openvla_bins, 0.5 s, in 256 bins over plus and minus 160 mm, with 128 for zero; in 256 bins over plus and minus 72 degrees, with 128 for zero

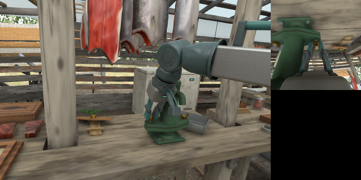R 53 83 547, -20 75 63, -94 2 -33, 16. Base. Camera 297, 6 -97 -23

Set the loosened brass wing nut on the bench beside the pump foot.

128 116 122 128 128 128 28 128 128 128
